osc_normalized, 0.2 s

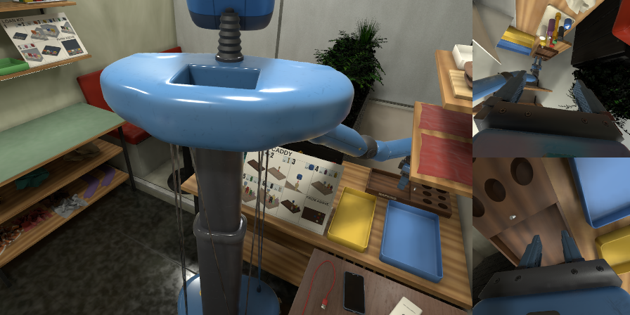R 375 -777 85, 1 1 -100, -81 58 -1, 40. L 511 -86 337, -3 -85 -53, 100 -4 0, 94. Base. Camera -763 -139 915, 82 12 -56, 16 -99 2

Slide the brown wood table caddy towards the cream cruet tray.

[-0.111, -0.046, -0.031, -0.003, 0.009, 0.200, 0.15, 0.000, 0.000, 0.000, 0.000, 0.000, 0.000, -1.00, 0.000, 0.000, 0.000]
